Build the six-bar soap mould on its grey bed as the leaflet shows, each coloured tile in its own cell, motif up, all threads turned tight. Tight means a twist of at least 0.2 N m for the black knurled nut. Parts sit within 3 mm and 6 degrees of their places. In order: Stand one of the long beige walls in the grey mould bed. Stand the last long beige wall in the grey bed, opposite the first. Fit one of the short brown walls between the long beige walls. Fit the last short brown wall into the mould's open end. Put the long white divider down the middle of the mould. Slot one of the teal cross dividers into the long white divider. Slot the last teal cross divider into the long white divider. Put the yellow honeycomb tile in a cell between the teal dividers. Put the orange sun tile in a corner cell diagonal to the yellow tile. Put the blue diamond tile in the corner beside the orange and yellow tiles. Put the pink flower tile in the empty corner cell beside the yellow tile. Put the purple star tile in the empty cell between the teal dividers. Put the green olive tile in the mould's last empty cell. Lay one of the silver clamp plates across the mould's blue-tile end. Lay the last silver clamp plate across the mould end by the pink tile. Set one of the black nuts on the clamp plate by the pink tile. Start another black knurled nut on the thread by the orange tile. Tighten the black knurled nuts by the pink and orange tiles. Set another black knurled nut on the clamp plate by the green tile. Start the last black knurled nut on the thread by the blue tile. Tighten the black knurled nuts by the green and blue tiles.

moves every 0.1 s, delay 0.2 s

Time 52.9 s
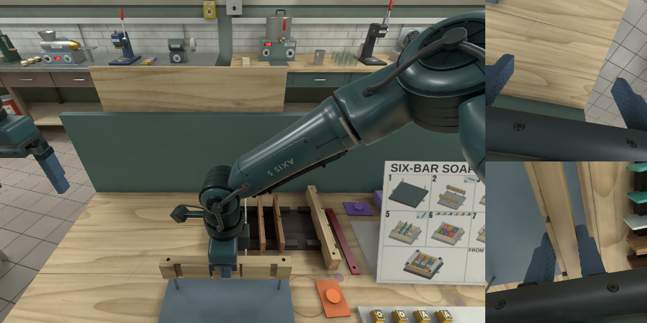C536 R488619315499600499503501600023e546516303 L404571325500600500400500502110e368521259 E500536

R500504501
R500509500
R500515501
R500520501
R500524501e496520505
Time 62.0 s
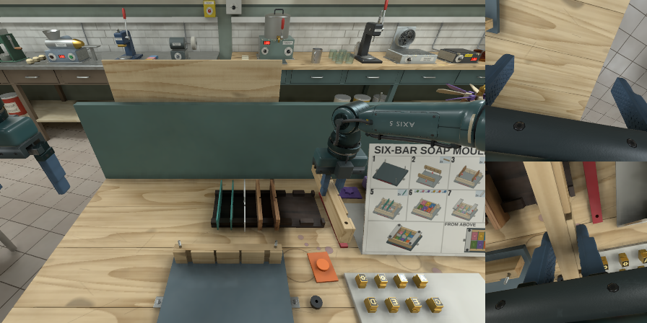C536 R555610360500600500600500497023e589531297 L404571325500600500400500502110e368521259 E500536

B451499500
B462500499
B475500499
B489500500
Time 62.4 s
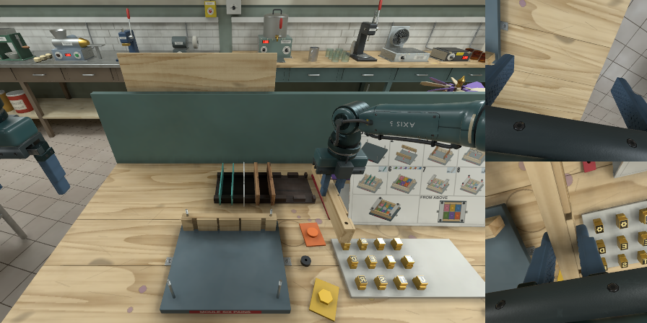C536 R555610361500600500600500497023e589531298 L404571325500600501400500502110e368521259 E500536

hold
hold
hold
hold
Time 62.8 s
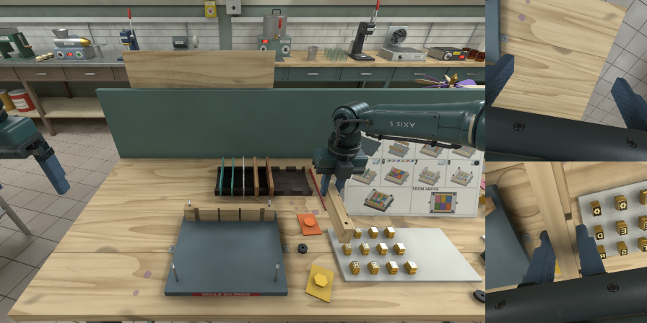C536 R555610360500600500600500497023e589531298 L404571325500600501400500502110e368521259 E500536

hold
hold
hold
R495499497500497500500
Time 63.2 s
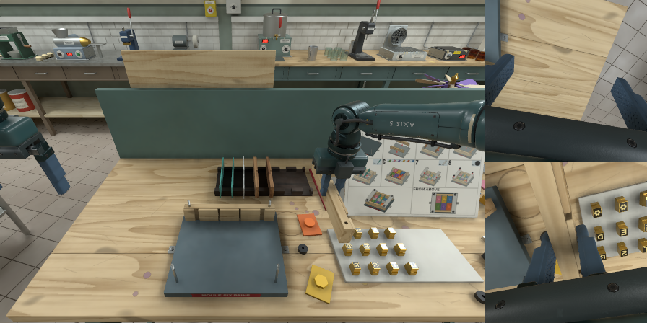C536 R555610360500600500600500497023e589531298 L404571325500600500400500502110e368521259 E500536

R488499492500492500500
R478499487500485500500
R469500482500479500500
R460500476500473500500
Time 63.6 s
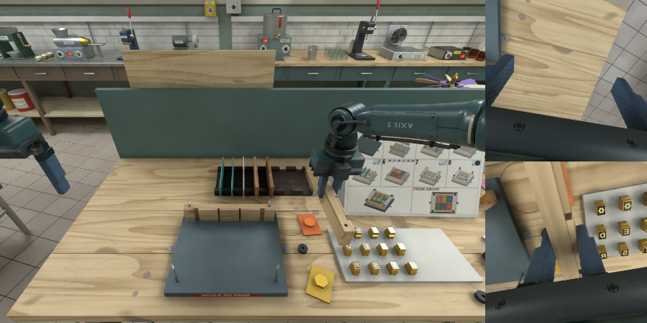C536 R552610358500600500600500506023e589531298 L404571325500600500400500502110e368521259 E500536

R454500471500469500500
R451500469500467500500
R449500469499466501500
R449500469499466501500e475497509
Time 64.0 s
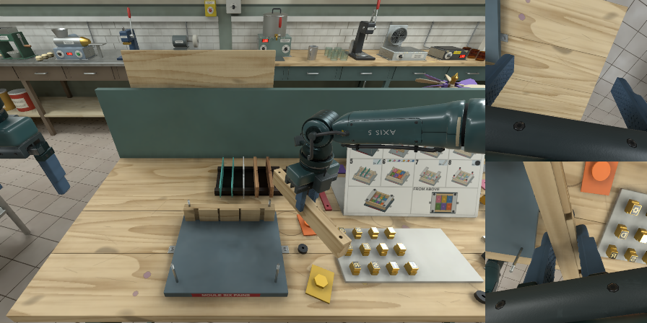C536 R534610348500600500589500546023e586529299 L404571325500600500400500502110e368521259 E500536

R449501468500466500500
R449500469500466500500
R450500469500467501500
R454503472500469501500
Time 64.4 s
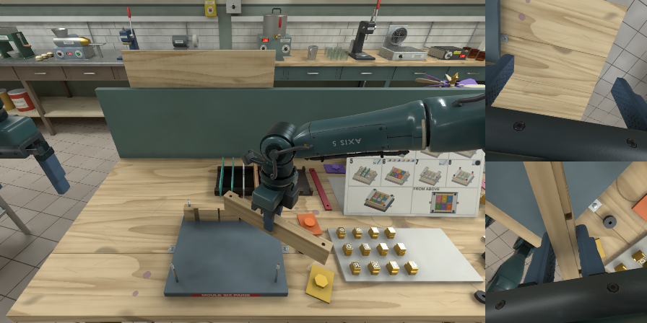C536 R511610335500600500555500584023e576528303 L404571325500600500400500502110e368521259 E500536

R458505475500472501500
R468507480500479500500
R477508486500485500500
R488508493500492501500
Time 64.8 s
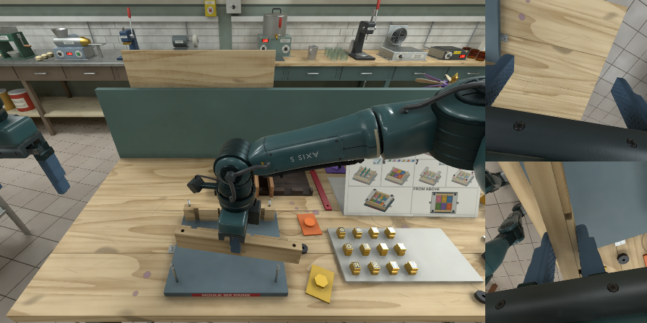C536 R492612324499600500513501599023e562530306 L404571325500600500400500502110e368521259 E500536

R495506497500497501500
R500503499500499500500
hold
hold
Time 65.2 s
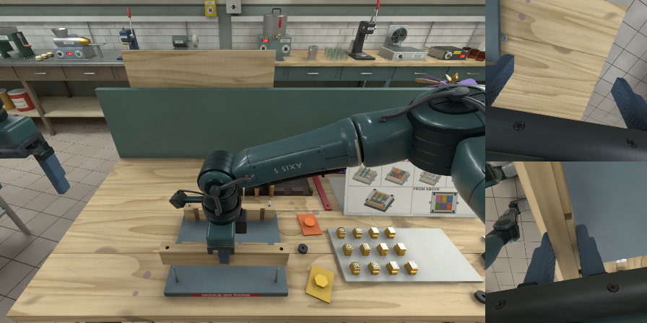C536 R487615321499600500503500600023e556532307 L404571325500600500400500502110e368521259 E500536

R499500500
R499502500
R499504500499500499500
R499506500
R499510500
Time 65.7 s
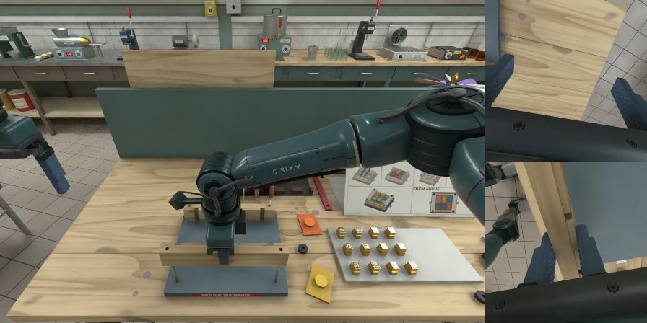C536 R487616321499600500502500600023e556533307 L404571325500600500400500502110e368521259 E500536

R500514500
R500518500
R500522500
R500529500e493514501
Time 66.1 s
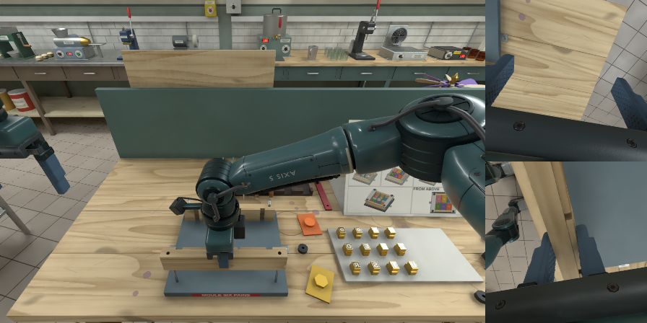C536 R487620321500600499502501600023e554536307 L404571325500600500400500502110e368521259 E500536

R500534500
R500522501
R500517500
R500511500
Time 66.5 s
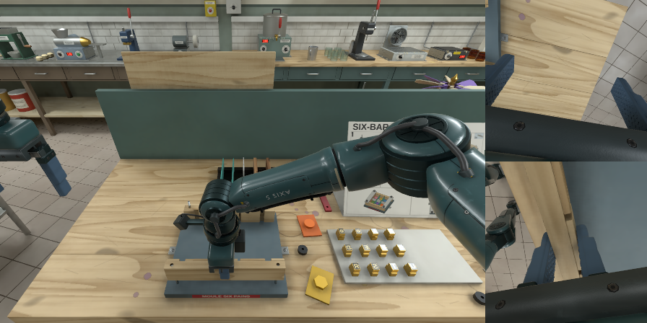C536 R487632320500600498502502600024e552543307 L404573325500600500400500502110e368521258 E500536

R500506500
R500502500
R500500500
hold
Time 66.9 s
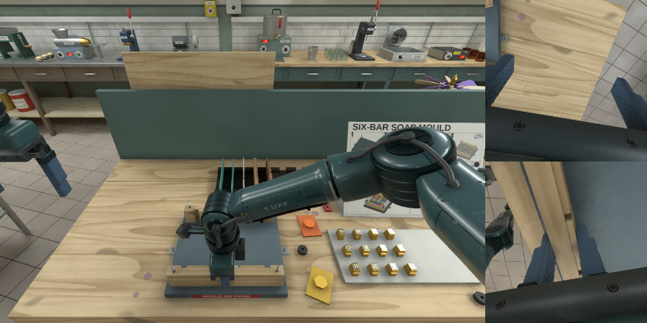C536 R487638321500600499502501600024e551546307 L404573325500600500400500502110e368522259 E500536

hold
R500499500500500500514 L500499500
hold
hold
hold
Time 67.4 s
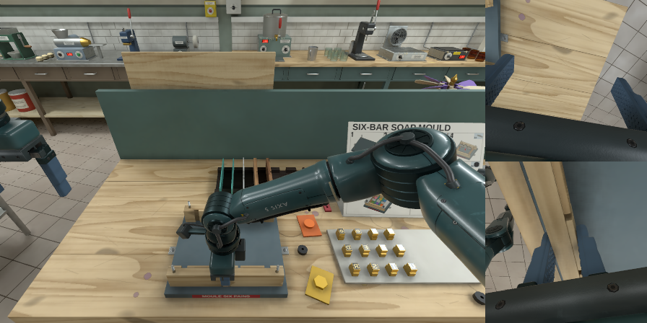C536 R487638321500600499502501600025e552546307 L404573325500600500400500502110e368522259 E500536

R500497500
R500492500
R500483500
R500474500
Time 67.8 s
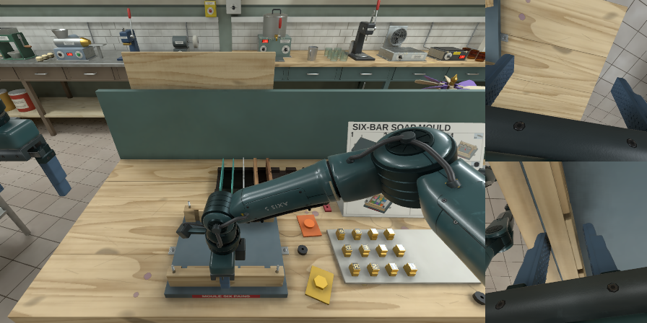C536 R487637321500600499502501600038e552546308 L404572325500600500400500502110e368521259 E500536

R501468500
R500466500
R500471500
R500479500
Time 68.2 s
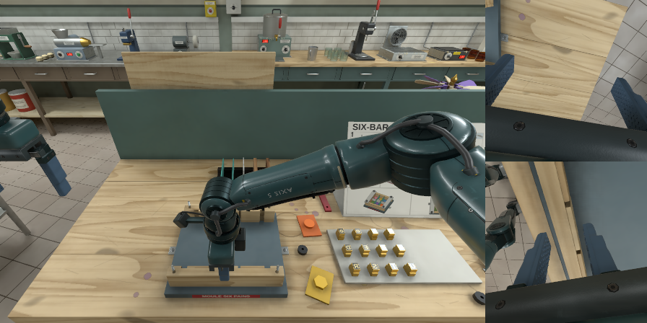C536 R487627321499600499502501600038e554540308 L404572325500600500400500502110e368521259 E500536

R500488500
R500495500
hold
hold
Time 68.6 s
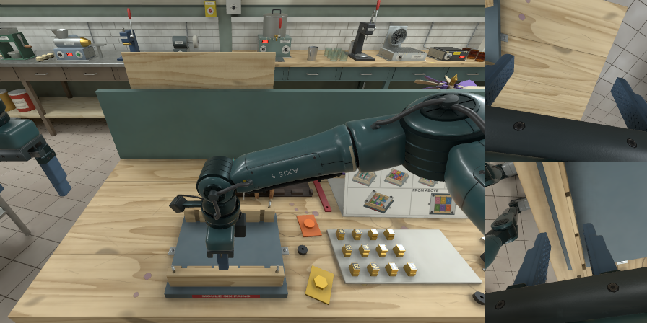C536 R487617321499600499502501600038e556534307 L404572325500600500400500502110e368521259 E500536

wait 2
R500501500
hold
R500501501
hold
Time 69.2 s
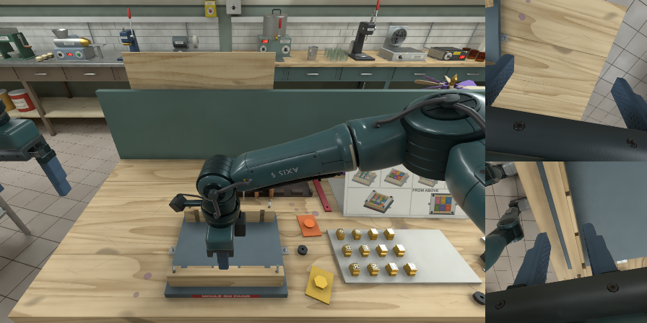C536 R487617321500600499502501600038e556534307 L404572325500600500400500502110e368521259 E500536

hold
hold
B502497505
B505492512
B508486522
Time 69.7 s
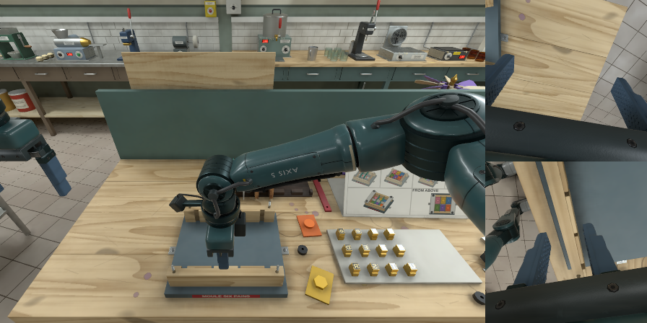C536 R487618321500600499502501600038e556535307 L404572325500600500400500502110e368521259 E500536

B511481530
B514476538
R500500500 B516472544
B518469549
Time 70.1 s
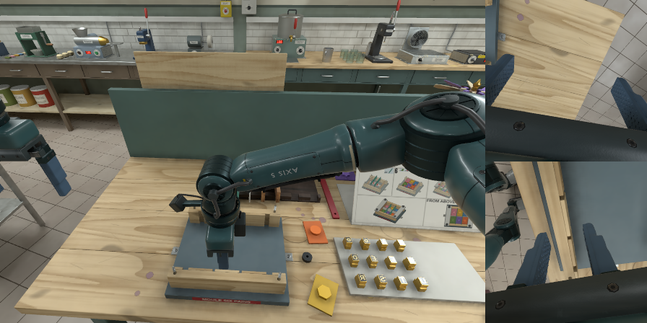C536 R487618321500600499502501600038e555535306 L404572325500600501400500502110e367521260 E500536

B520467553
B521466556
B521465557
B521465556
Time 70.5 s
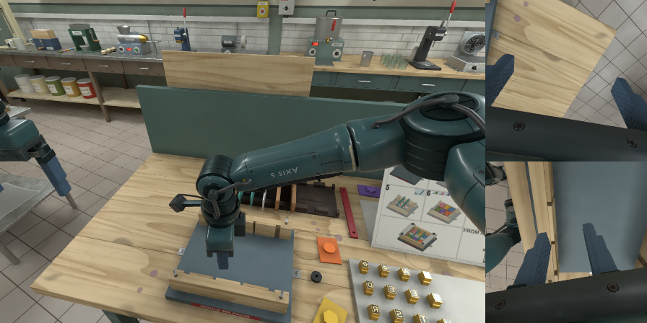C536 R487618321500600499502501600038e555535305 L404572325500600501400500502110e367522261 E500536

B520466554
B519469551
B517472546
B514475540
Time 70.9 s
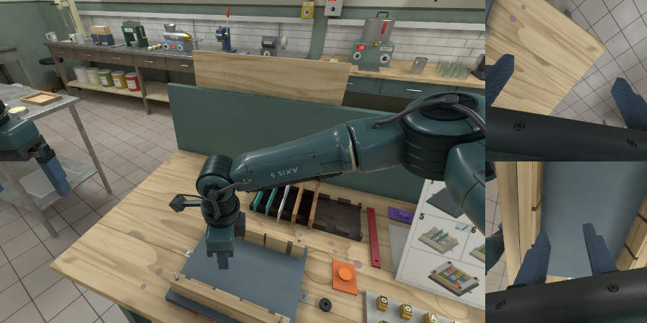C536 R487618321500600499502501600038e555535305 L404572325500600501400500502110e367522260 E500536

B511479532
B509485524
B506491516
hold
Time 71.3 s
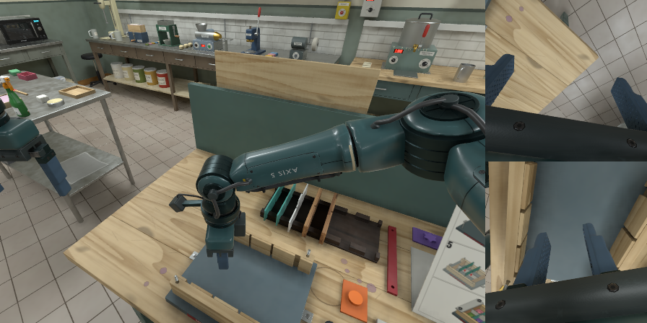C536 R487618321500600499502501600038e555535306 L404572325500600501400500502110e367522259 E500536

hold
hold
hold
hold
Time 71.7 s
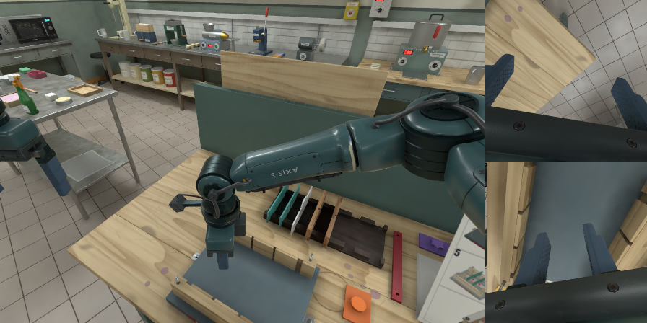C536 R487618321500600499502501600038e556535307 L404572325500600500400500502110e368521259 E500536

hold
hold
R505499504500498500494
R512499509500495500500
R521500516500491500500
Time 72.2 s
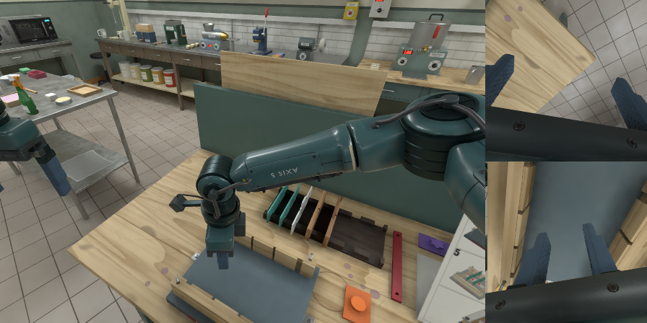C536 R487618321500600499502501600038e555535307 L404572325500600500400500502110e368521259 E500536

R530501522500487500500
R539501530500482500500
R546501535500479500500
R549500538500478500500
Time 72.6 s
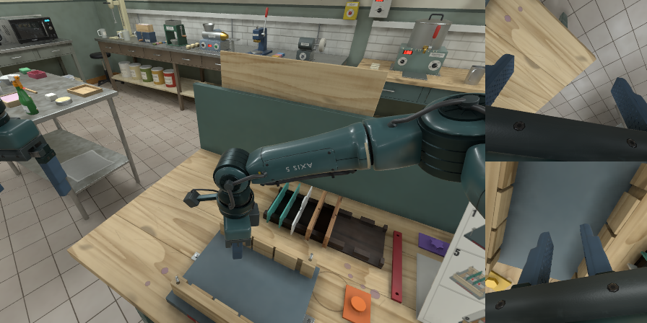C536 R496618327500600499490501599032e562535307 L404572325500600500400500502110e368521259 E500536

R549500538500478500500
R549501538500477500500
R550501538500477500500
R550501538501477500500
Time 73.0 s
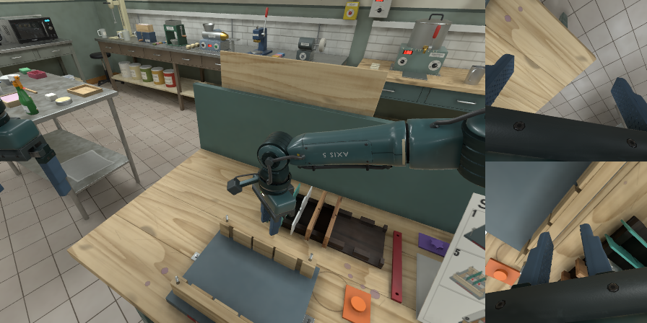C536 R516618343500600499459501591032e575537304 L404572325500600500400500502110e368521259 E500536

R549501537501478500500
R547503536501479500500
R543506533500480500500
R533511526500483500500
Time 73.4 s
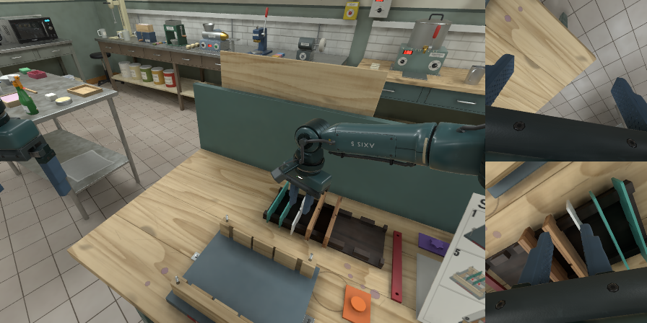C536 R538618358500600499432500573032e582541302 L404572325500600500400500502110e368521259 E500536

R524516520501488500500
R514519512501493500500
R506520506
R501516502
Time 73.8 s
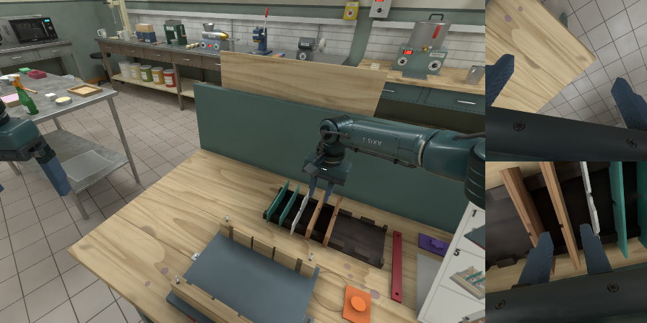C536 R554623370500600499416500554032e580547302 L404572325500600500400500502110e368521259 E500536

R500510501
hold
R500501500
R500500500500499500500
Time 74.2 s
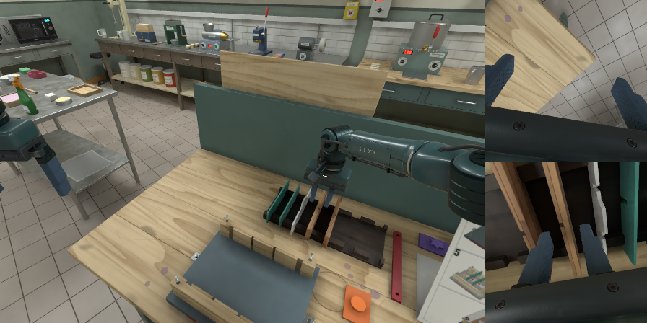C536 R556630371500600499415500552032e577551303 L404572325500600500400500502110e368521259 E500536

R500500500
hold
hold
hold
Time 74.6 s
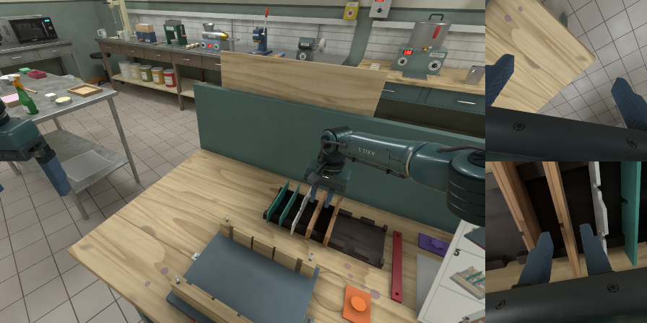C536 R556630371500600500414500551032e577552303 L404572325500600500400500502110e368521259 E500536

hold
R500500499
hold
R500499500
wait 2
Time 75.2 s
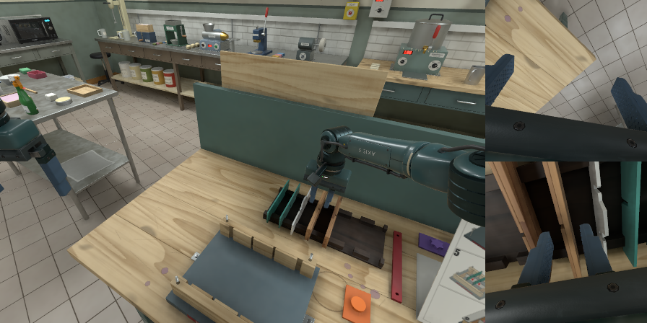C536 R556630371500600500414500552032e577551303 L404572325500600500400500502110e368521259 E500536

R500503499
R499506498
R500509498500501499500
R500511498
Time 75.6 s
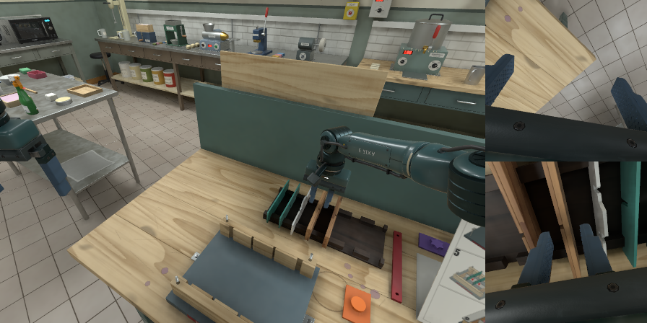C536 R555630371500600500414500552032e577551303 L404572325500600500400500502110e368521259 E500536

R500513499
R500513500
R500512500
R500512500
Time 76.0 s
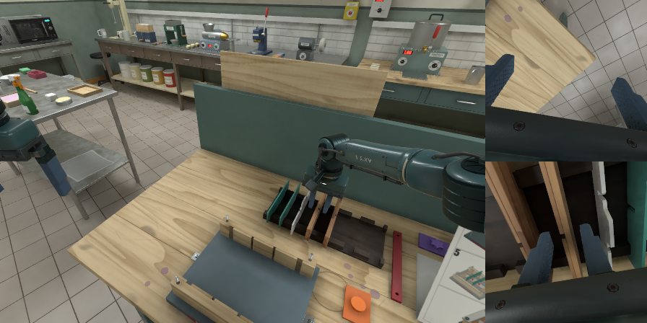C536 R555635370501600499415501552032e576554303 L404572325500600500400500502110e368521259 E500536

R500509500
R499505500
R500502500
hold
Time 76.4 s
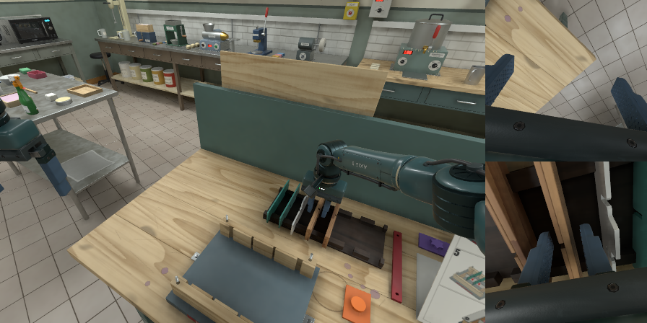C536 R555639370501600499415501552032e574557303 L404572325500600500400500502110e368521259 E500536

R500500500500500500468
hold
hold
hold
hold
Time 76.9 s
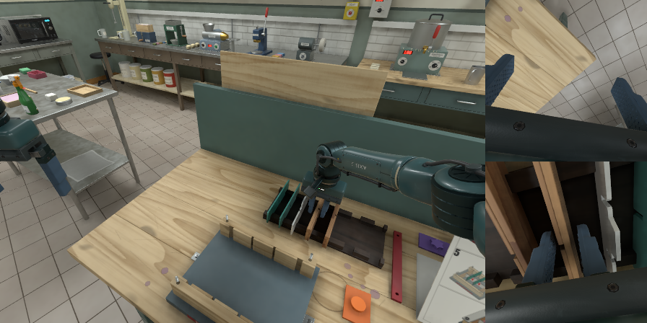C536 R555640370501600500415501552021e574557303 L404572325500600500400500502110e368521259 E500536

hold
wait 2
R500496501
R500490500
R500481500
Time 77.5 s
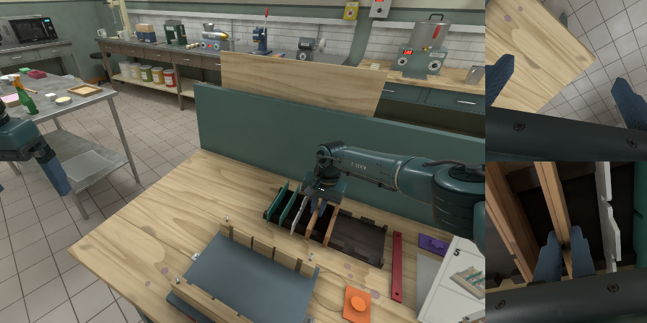C536 R555640370501600500415501552011e574557303 L404572325500600500400500502110e368521259 E500536

R500473500e509480500
R500465500
R500460499
R499460497500503500500
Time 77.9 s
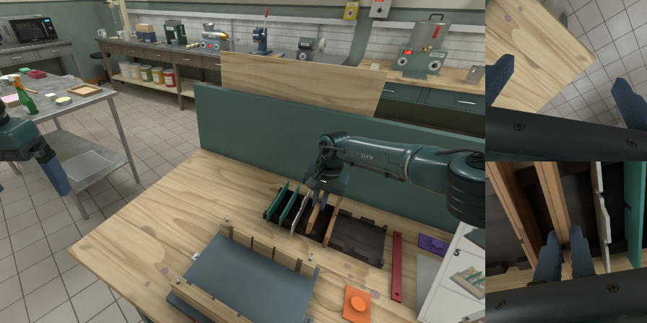C536 R555631370501600500415501552011e577552303 L404572325500600500400500502110e368522259 E500536

R498464495500507500500
R495472490500513500500
R492480486499520500500
R490489481499528500500
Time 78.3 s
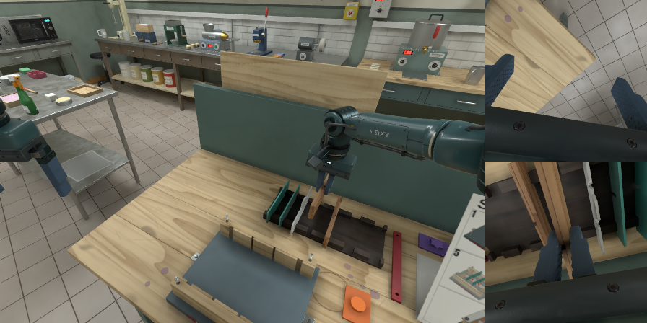C536 R554615369500600500419500558011e582542302 L404573325500600500400500502110e368522259 E500536

R488496477500533500500
R487500474500536500500
R486500474500538500500e509488494
R486500474499538500500
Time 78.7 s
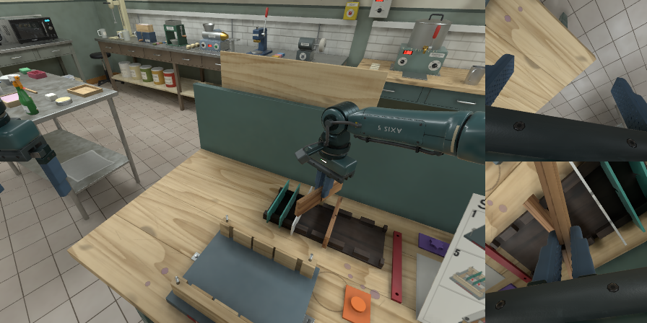C536 R550611360501600500450500587011e587537299 L404573325500600500400500502110e368522259 E500536

R486500474499538500500
R487501474500538500500
R486501474500538500500
R486500474500538500500
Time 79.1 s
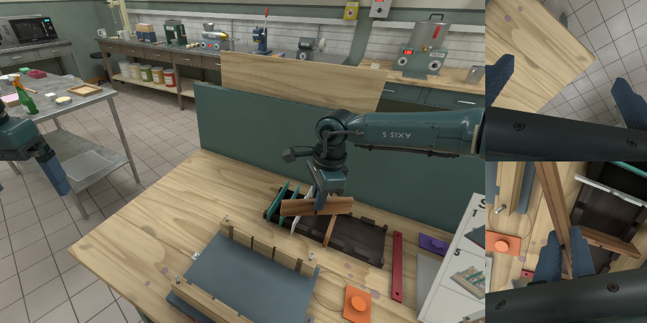C536 R543611349501600499504501600011e591532297 L404572325500600500400500502110e368521259 E500536

R486500474500538500500
R486500474500538500500
R486500474499538500500e499492499
R486501474499538500500e497491500
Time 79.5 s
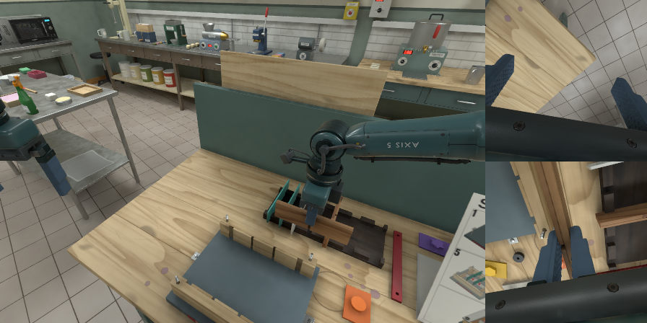C536 R537611338500600500557500582011e593530295 L404572325500600500400500502110e368521259 E500536

R486501474500538500500
R486500474500538500500
R487500474500538500500
R487500474500538499500
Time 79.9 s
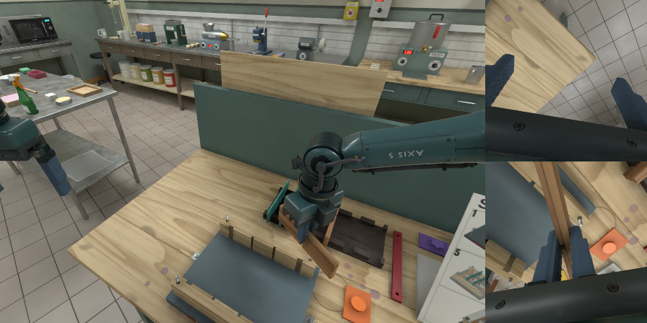C536 R531611327500600499592500539011e592527295 L404572325500600500400500502110e368521259 E500536

R486501475499537499500
R486503476499536500500e490495504
R488505477500534500500
R490510481500527500500
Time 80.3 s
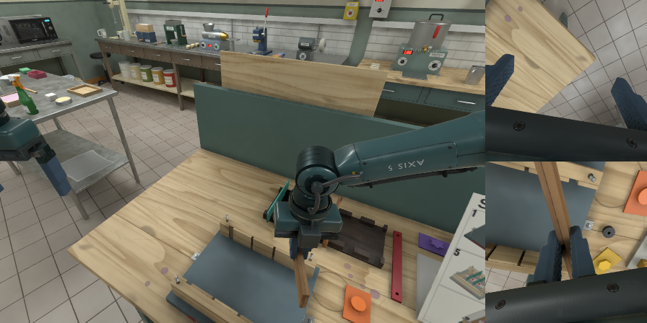C536 R524611316500600499599500485011e590525296 L404572325500600500400500502110e368521259 E500536

R493515486500520500500
R496518492500512500500
R498519496500506500500
R499515499
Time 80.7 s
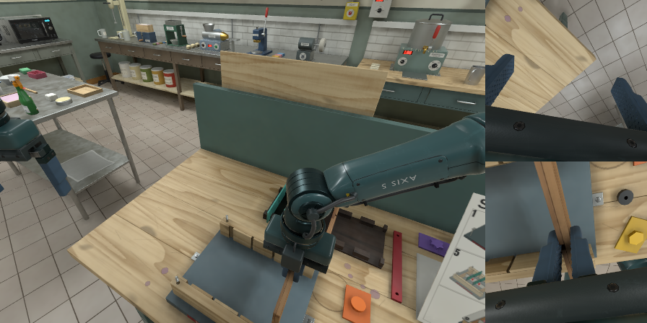C536 R521616308500600499587499451011e586525298 L404572325500600500400500502110e368521259 E500536

R500510500
R500504500
hold
R500500500
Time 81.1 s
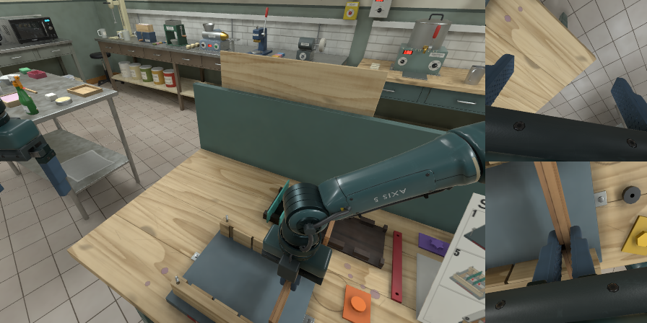C536 R520622308500600499585499448011e584529299 L404572325500600500400500502110e368521259 E500536

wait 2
R500501500
R500502500
R500505500
R500507500
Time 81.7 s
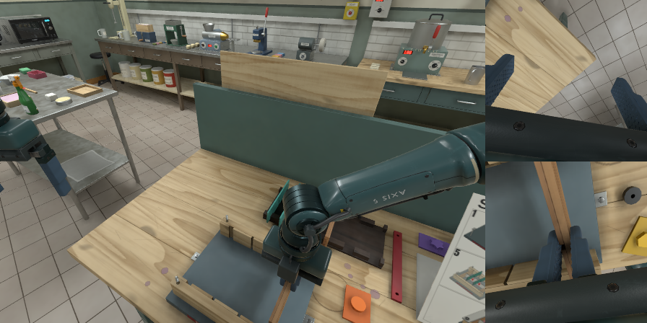C536 R520623308500600499585499448011e584529300 L404572325500600500400500502110e368521259 E500536

R500510500
R500513501
R500517500
R500520500e494510504
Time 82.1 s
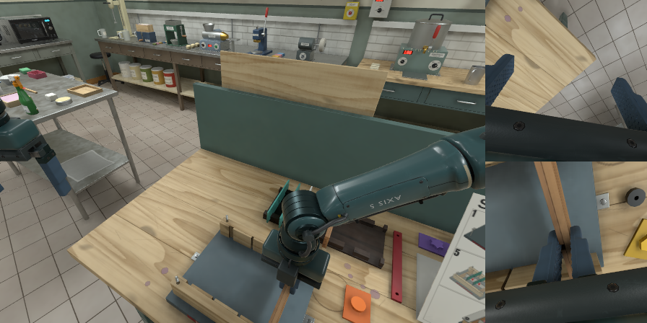C536 R520626308500600499586499448011e584531300 L404572325500600500400500502110e368521259 E500536

R500519500e495510503
R500516500e496509503
R500511500e498507501
R500505500e497503501
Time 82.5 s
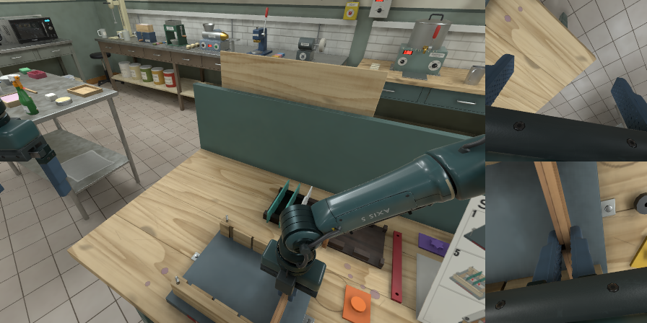C536 R520634308500600499586499448011e582535302 L404572325500600500400500502110e368521259 E500536

R500502500
hold
hold
hold
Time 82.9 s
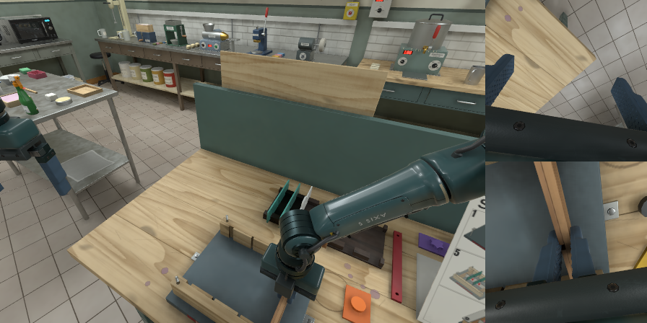C536 R520637308500600499585499448011e581537302 L404572325500600500400500502110e368521259 E500536

R500501500500500500513
hold
hold
hold
R500499499
